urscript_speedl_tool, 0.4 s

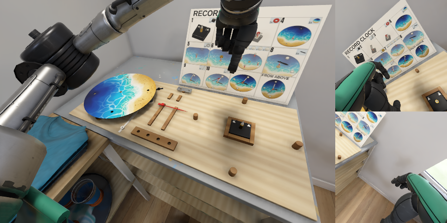R 500 126 -57, 0 100 0, 38 0 93, 96, tips 15 -12 123, 21 106 124, 4 106 125, -13 107 122, -28 104 102. L 148 168 316, 0 100 0, -40 0 -92, 35, tips 16 -11 116, 16 -79 111, 7 -44 75, -10 -40 66, -22 -39 60. Base. Head 23 32. Camera 369, -7 71 70, 100 10 0

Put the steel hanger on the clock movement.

speedl(in_tool([0.000, 0.000, 0.000, 0.00, 0.00, 0.00]), a=5) # right
rq_move(0) # right
set_thumb([0.000, 0.000, 0.000]) # right
set_index([0.000, 0.000, 0.000]) # right
set_middle([0.000, 0.000, 0.000]) # right
set_ring([0.000, 0.000, 0.000]) # right
set_little([0.000, 0.000, 0.000]) # right
speedl(in_tool([-0.166, -0.099, 0.119, 0.00, 0.02, 0.06]), a=5) # left
rq_move(206) # left
set_thumb([0.002, -0.022, -0.007]) # left
set_index([0.002, 0.020, 0.000]) # left
set_middle([0.000, 0.000, 0.000]) # left
set_ring([0.000, 0.000, -0.003]) # left
set_little([0.000, 0.000, 0.000]) # left
set_base([0.000, 0.000, 0.000])
set_head([0.00, 0.00])
